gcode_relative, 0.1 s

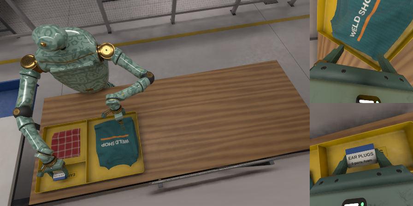R 749 -205 61, 58 0 -82, -1 -100 -1, 74. L 509 240 148, 37 2 -93, -91 -18 -37, 100. Base. Camera 867 420 1137, -42 6 -91, 20 98 -3

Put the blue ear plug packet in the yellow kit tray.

T1 G91 G1 X0.4 Y-0.3 Z-6.2 A0.0 B0.0 C0.0 S72.4
